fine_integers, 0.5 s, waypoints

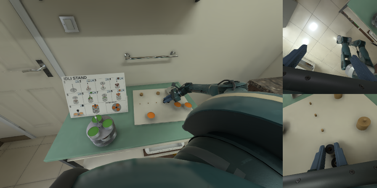R 448 -530 36, 48 53 -70, 74 -67 0, 22. L 277 401 502, 0 0 -100, 0 -100 0, 110. Base. Head -34 41. Camera 99 -48 596, 62 -42 -66, -56 -83 0
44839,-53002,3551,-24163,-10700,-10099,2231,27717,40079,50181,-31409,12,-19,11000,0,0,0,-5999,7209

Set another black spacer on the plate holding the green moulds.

44856,-50309,10054,-24173,-10701,-10100,0,27717,40082,50180,-31416,14,-20,11000,20,29,1,-5984,7207
